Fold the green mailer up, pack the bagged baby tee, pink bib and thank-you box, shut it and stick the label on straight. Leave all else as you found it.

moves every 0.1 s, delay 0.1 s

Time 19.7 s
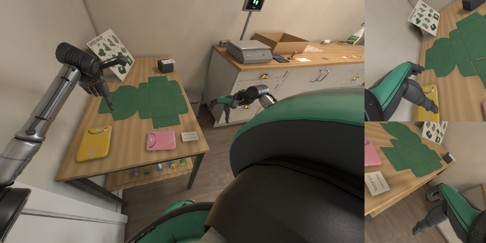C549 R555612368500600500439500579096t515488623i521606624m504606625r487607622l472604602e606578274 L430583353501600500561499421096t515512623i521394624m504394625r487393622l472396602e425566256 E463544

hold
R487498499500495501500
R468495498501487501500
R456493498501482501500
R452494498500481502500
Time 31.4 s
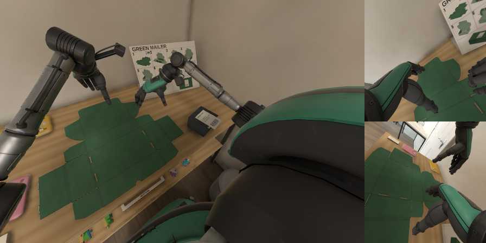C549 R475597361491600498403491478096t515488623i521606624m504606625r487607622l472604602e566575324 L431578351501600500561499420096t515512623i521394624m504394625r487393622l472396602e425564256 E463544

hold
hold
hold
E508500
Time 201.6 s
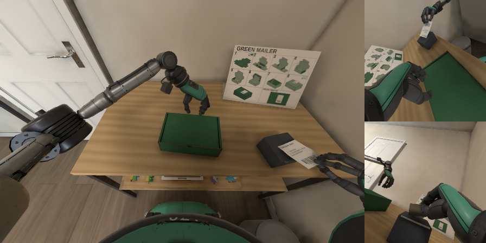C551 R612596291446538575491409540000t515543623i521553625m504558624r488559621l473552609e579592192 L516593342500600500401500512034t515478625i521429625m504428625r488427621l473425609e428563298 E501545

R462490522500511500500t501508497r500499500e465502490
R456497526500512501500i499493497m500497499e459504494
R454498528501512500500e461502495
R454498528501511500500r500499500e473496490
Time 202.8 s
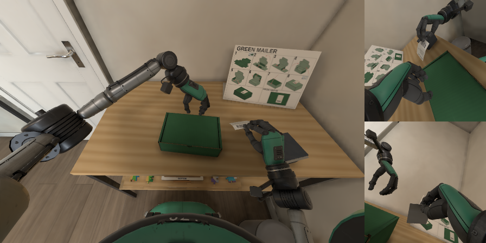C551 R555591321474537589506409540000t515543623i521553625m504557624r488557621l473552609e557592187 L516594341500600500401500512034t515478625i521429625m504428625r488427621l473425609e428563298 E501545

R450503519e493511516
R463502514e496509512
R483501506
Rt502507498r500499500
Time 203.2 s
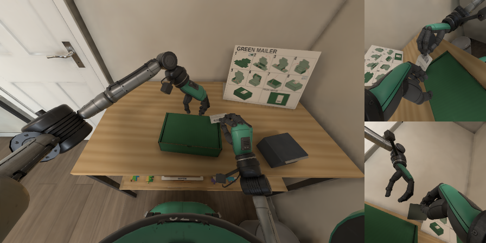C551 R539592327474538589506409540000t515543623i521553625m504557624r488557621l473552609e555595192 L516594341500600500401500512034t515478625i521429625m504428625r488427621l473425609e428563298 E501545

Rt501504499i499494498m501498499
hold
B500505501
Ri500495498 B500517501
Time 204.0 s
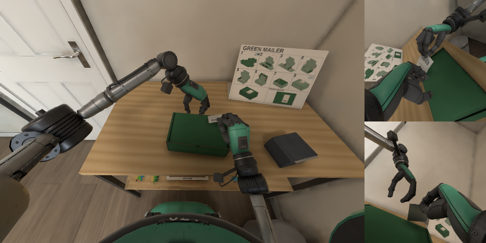C551 R538592327473538589505409540000t515543623i522553625m505557624r488556621l473552609e553595192 L516594342500600500401500512034t515478625i521429625m504428625r488427621l473425609e426563298 E501545

B499524500
hold
hold
hold
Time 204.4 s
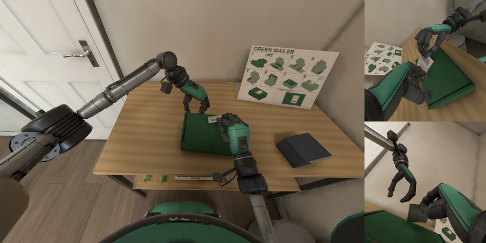C551 R538592327474538589505409540000t515543623i522553625m505557624r488556621l473552609e556595192 L516593342500600500401500512034t515478625i521429625m504428625r488427621l473425609e429563298 E501545

hold
hold
hold
hold
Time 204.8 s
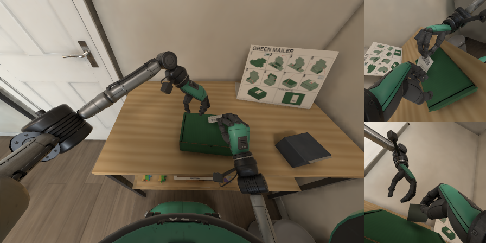C551 R538592327473538589505409540000t515543623i522553625m505557624r488556621l473552609e555595192 L516594341500600500401500512034t515478625i521429625m504428625r488427621l473425609e429563298 E501545

hold
R500507497
R497513494e495497495
R496516493e498497495
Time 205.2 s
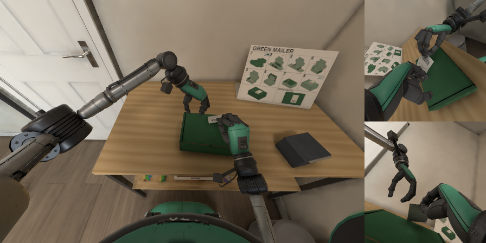C551 R538594326473538589505409540000t515543623i522553625m505557624r488556621l473552609e553595191 L516594341500600500401500512034t515478625i521429625m504428625r488427621l473425609e428563298 E501545

R497517493e499497496
R498517493e500497496
R499515494e501497497
R500509496e502498498
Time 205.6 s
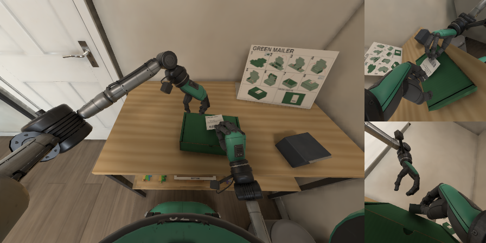C551 R537602323473537589505409540000t515543623i522553625m505557624r488556621l473552609e553593189 L516593341500600500401500512034t515478625i521429625m504428625r488427621l473425609e428563298 E501545

R500503498e501499499
Rt502504499e501500500
hold
hold
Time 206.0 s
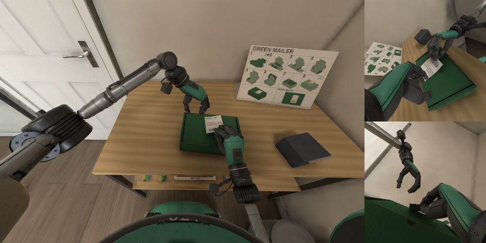C551 R537603323473538589505409540000t516542624i522553625m505557624r488556621l473552609e554593189 L516594342500600500401500512034t515478625i521429625m504428625r488427621l473425609e428563298 E501545

R500500499500502503500 L506504500498500500500
R500500497501504505500e488497498 L512508500497500500500
R500500496501504506500 L514510500497500501500
R501500497501504507500 L514510500497500501500
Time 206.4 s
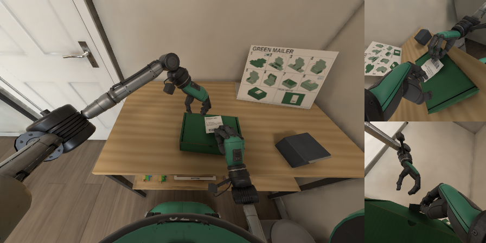C551 R537603322475536590511409539000t516542624i522553625m505557624r488556621l473552609e550592188 L519596342500600497401500512034t515478625i521429625m504428625r488427621l473425609e433563299 E501545

R501500497501504507500e487497498 L514509500496500500500
R500501497501504506500 L513509500496500500500
R500500498501502504500 L508505500
L503501500
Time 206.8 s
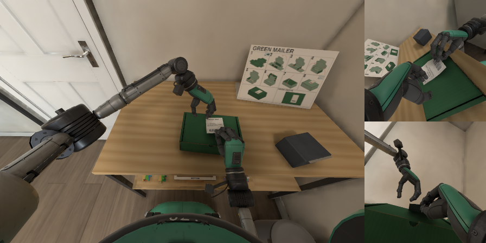C551 R537603321476532592522410537000t516542624i522553625m505557624r488556621l473552609e544591188 L525600341499600491401500512034t515478625i521429625m504428625r488427621l473425609e438564299 E501545

R500500500
hold
hold
hold
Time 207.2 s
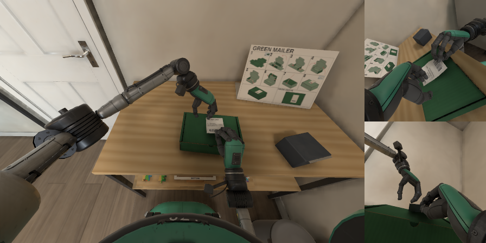C551 R537603321476532592523410537000t516542624i522553625m505557624r488556621l473552609e544591188 L525600341499600491401500512034t515478625i521429625m504428625r488427621l473425609e438564299 E501545

hold
hold
hold
L519504500498500500500
L538509500496500501500
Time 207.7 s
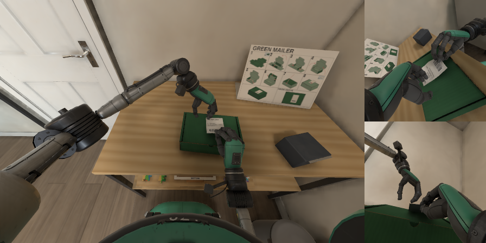C551 R537603321476532592522410537000t516542624i522553625m505557624r488556621l473552609e545591188 L528601341499600490401500512034t515478625i521429625m504428625r488427621l473425609e442564300 E501545

L539513500496500501500
L527515500
L513518500500500500500
Rt501504499i499497499 L504518500
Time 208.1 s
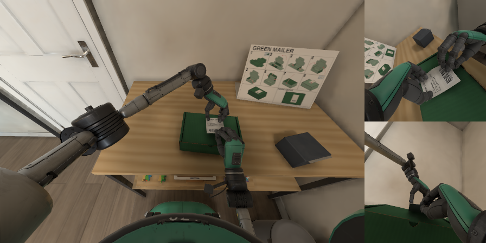C551 R537603321476532592523410537000t516542624i522553625m505556624r488556621l473552609e544591188 L540607341498599486401500512034t515478625i521429625m504429624r488427621l473425609e454564300 E501545

Rt501502500i500499500m499500500 L499513500m500499501
Rt501500500i500501500m500501500r500501500l500501500
Rt501499500i500501500m500502501r500502500l500502500 Lm500498502
Rt501498499i500502499m501503500r500503500l500503500 Lm500497503
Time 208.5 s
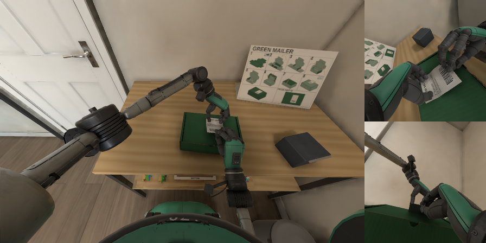C551 R537603321476532592523410537000t514541624i521554626m504557624r488557621l473553609e544591188 L541607342499599487401500512034t515479624i521429625m504430624r488427621l473425609e455564300 E501545

Rt501498499i500503500m500504500r500503500l500503500
Rt501494500i500508500m500506500r500505500l500506500 Lt499499500m499496503
Rt502490500i500510500m500507501r500506500l500507500
Rt502489500i500507500m500504501l500507500 Lm499495503
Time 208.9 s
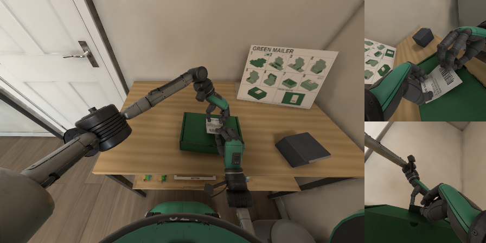C551 R537603321476531592523410537014t514533624i521561625m505564624r488563621l473559609e545591188 L541607342499599488401500512034t515479625i521429625m504430624r488427621l473425609e455564300 E501545

Rt502492500m500501501l500507500 L498512501m499494504
Rt503495500l499505500
Re505500500 L497511498
R500500502t504499500 L497511494t499498499m500493504
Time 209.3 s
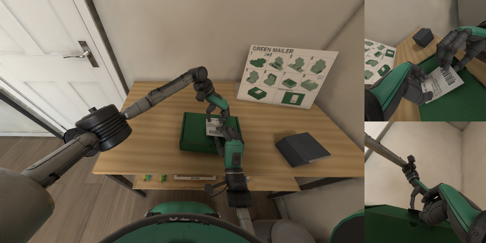C551 R537603321476531592522410537025t513525624i521564625m505565625r487565621l472566609e545591188 L541607341499599488401501512034t515479625i521429625m504431624r488427621l473425609e454564300 E501545

R500500503t504501501e505502501 L497510491m500492504
Re504502501 L497509490
R499500499t502501501 L497509492t501500500m501491504
R499500496t501501501 Lm501491504
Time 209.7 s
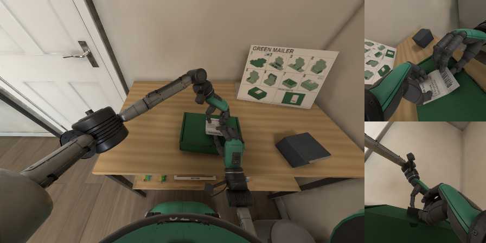C551 R537603321476532592522410537023t516527625i521564625m505565625r487565621l472567609e547591188 L540607339500599488401501511033t514477624i520428625m503430624r488427621l473425609e452566299 E501545

R499500495 L498510497t501501501
R500500495 L498511498i501500501
R500499494t501504499 Lm500491504
R500499493t501505499 Li501500500m500490504
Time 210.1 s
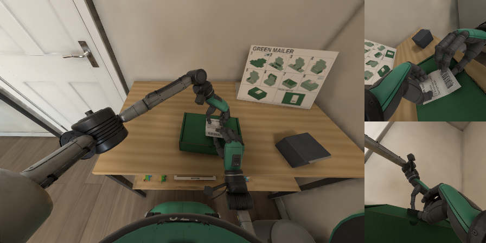C551 R537603319476532592522410537025t515525626i521564625m505565625r487565621l472567609e546590186 L541607338500599488401502512034t515478625i521428626m505429625r488427621l473425609e452566299 E501545

R500499493t501506498 L497512498i501500500m500490505
R500498492t502506498
R499498488t503506498 Lt499500500m499491504
R498497484500500500500t504506498e502488486 L497513501
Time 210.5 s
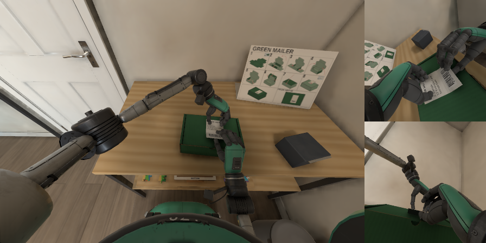C551 R537604316476532592522410537023t512526625i521564625m505565625r487565621l472567609e546588184 L541607338501599487401502512034t515478625i522428626m506429625r488427621l473425609e451566299 E501545

R498496487t506507498 Li499500500
R500499494t502502500 Lm498490504
Rt499498501 Lm498490504
Rt498497501 Lm498490504
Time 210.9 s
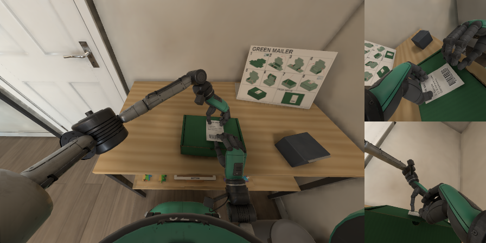C551 R536603313476531592522410537019t516531624i521564625m505565625r487565621l472567609e546585182 L541607338501599488401502512035t515478625i521428626m505428625r488427621l473425609e452566300 E501545

Lm497490504
hold
R501501503
hold
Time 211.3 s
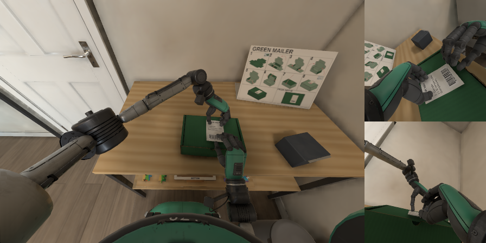C551 R536603313476531592522410537020t515529624i521564625m505565625r487565621l472567609e547586182 L541607338501599488401502513035t515478625i521428626m504428625r488427621l473425609e452566300 E501545

hold
R501501503
Lt501500499
hold
R510499498499498498500 L498512502500499503500
R525495492498494495500 L498511501503498503500t500500501
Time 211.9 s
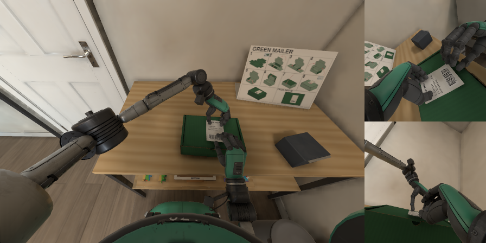C551 R537603313476531592522410537020t515529624i521564625m505565625r488565621l472567609e548585182 L541607338501599488401502513034t515478624i521428626m504428625r488427621l473425609e452566300 E501545

R535492490497490491500e547492489 L499510501505498502500
R539491492497487489500e553491493 L500508501506498502500
R539492494496487488500e554488496 L499507500505497502500
R538492495496487488500e551485499 L499506499505497501500m498490504e491500500
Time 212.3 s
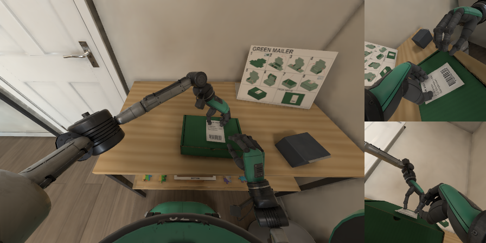C551 R551600309467539586503410543020t515529624i521564625m505565625r488565621l472567609e571581178 L541607338501600496401501510035t515478625i521428626m503428626r488427621l473425609e447568299 E501545

R537492496496487489500e545485502 L499506495
R537492497496487490500e539487506 L499506490
R540493501496487491500e536492511 L499506486500500502500
R546493506496487492500e534498519 L498506484m500492502
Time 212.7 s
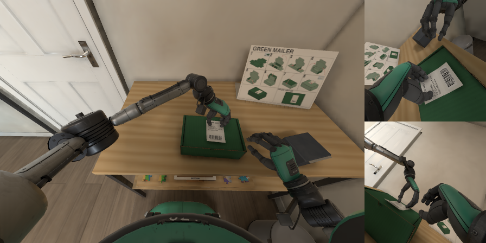C551 R567597306458550575479414546020t515529624i521564625m505565625r488565621l472567609e589575180 L541607335501600501400501508036t515478625i521428626m502426627r488427621l473425609e444568298 E501545

R550492511495487493500e533504527 L498507483
R551492516494487494500e531510535 L497507483
R540495514495490497500e523510531 L498507487m501498501
R520497508497496499500e511504516 L498506493m502500501
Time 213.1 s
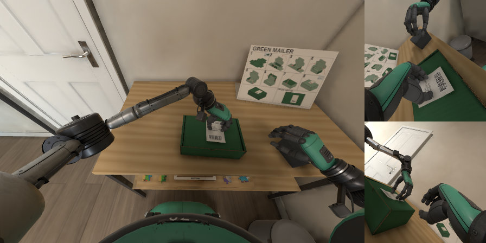C551 R587594311450560562462420547020t515529624i521564625m505565625r488565621l472567609e602578193 L540607328501600501400501508038t515478625i521428626m501421627r488427621l473425609e440569297 E501545

Lm502501501
Lm503502500
Lm503504500
Lm503505500
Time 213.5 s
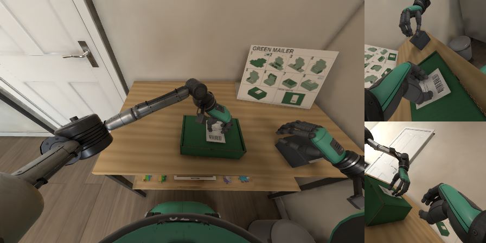C551 R590594312449562560461421547020t515529624i521564625m505565625r488565621l472567609e602579194 L540607328501600501400501508037t515478625i521428626m503423627r488427621l473425609e440570297 E501545

Lm502505500
R499500499 Lm502505499
Lm501505499
Lm500505500
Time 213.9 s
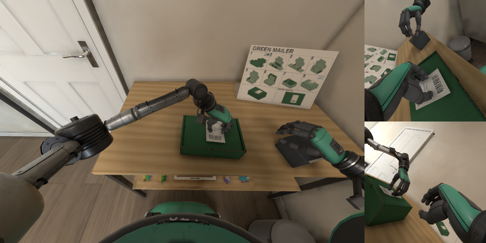C551 R590594311449561560461421547020t515529624i521564625m505565625r488565621l472567609e602578193 L540608327501600501400501508035t515478625i521428626m505427626r488427621l473425609e440570297 E501545

L498505500499500501500t500501500m500503500
hold
L498505499m500501500
L497505494t501502500i501500500m499501500
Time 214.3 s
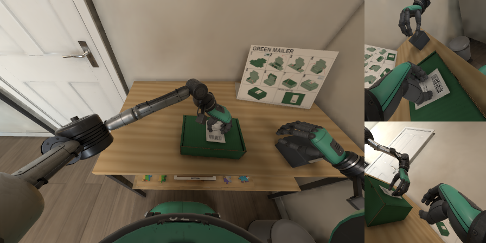C551 R590594311449561560461421547020t515529624i521564625m505565625r488565621l472567609e602578193 L540608327501600500400501509033t515477624i520428626m505430625r488427621l473425609e440570297 E501545

L496505487i501500499
L495506483i501500499m499499500
L495506482
L495505483
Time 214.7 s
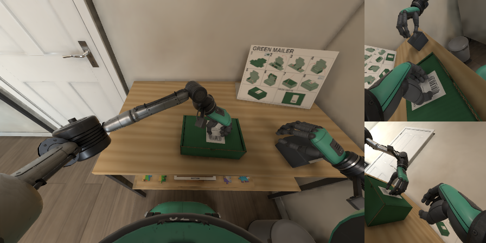C551 R590594311449562560461421547020t515529624i521564625m505565625r488565621l472567609e602578193 L539608322501600501400500508033t515479624i521429625m504431625r488427621l473425609e437571295 E501545

L496505484m500497501
L497506489
Lt504501501i500500501
Lm500498501
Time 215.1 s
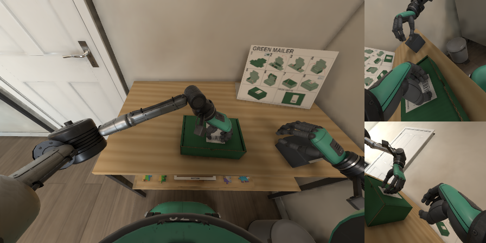C551 R590594311449561560461421547020t515529624i521564625m505565625r488565621l472567609e602579193 L538608318500600501400500508034t513478624i522428625m504429625r488427621l473425609e436572295 E501545

L499505498t505501501m500498501
L498503498t505501500
L493490499t505501500i499500500m500498501
L486476501
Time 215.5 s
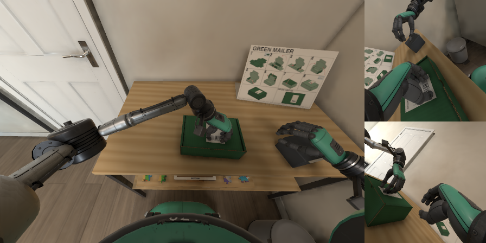C551 R590594311449562560461421547020t515529624i521564625m505565625r488565621l472567609e602578193 L536607317500600500400500509035t517479624i521429626m504428626r488427621l473425609e434571295 E501545

L473475506t499500500
L461484508t497499500m500501499
L454490509i501500500
L453491510
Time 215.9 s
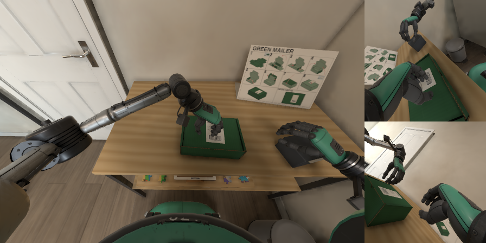C551 R590594311449561560461421547020t515529624i521564625m505565625r488565621l472567609e602578193 L522599320500600500400500508035t515478624i521429625m504428625r488427621l473425609e423568293 E501545

L454491510e465490488
L454490510
L454490510
L454491509
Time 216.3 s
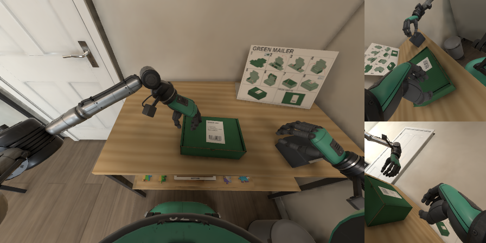C551 R590594311449561560461421547020t515529624i521564625m505565625r488565621l472567609e602579193 L502595325500600501400500509034t515478624i521429626m504428625r488427621l473425609e408565287 E501545

L454491509
L457491509
L473494506
hold
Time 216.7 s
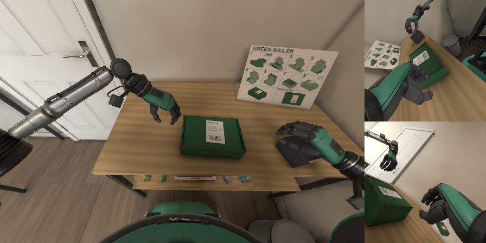C551 R590594311449561560461421547020t515529624i521564625m505565625r488565621l472567609e602579193 L485591328500600500400500508034t515478624i521429626m504428625r488427621l473425609e399561281 E501545

hold
L501500500
R500499500t500497500i500503500m499503500r500503500l500503500 Lt500503500i500497500m500497500r500498500l500498500
R499495498t500491500i500509500m499508500r500509500l500509500 L497497500t500508500i500492500m500492500r500492500l500493500
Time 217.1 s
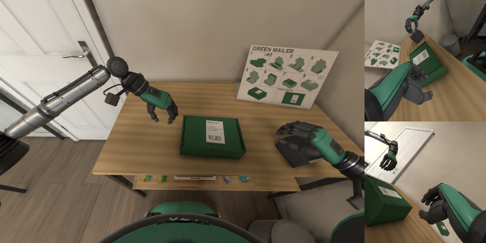C551 R590594311449561560461421547022t515529624i521565625m504566625r487566621l472567609e602578193 L485591328500600500400500509036t515478624i521428626m504428625r488427621l473425609e399561281 E501545

R499490497t500486500i500514500m500513500r500512500l500513500 L496494499t500512500i500488500m500488500r500489500l500489500
R500488497r500511500l500511500 L496493499m500491500
R500488497r500506500 L496493499
R500489497 L495493499m500499500
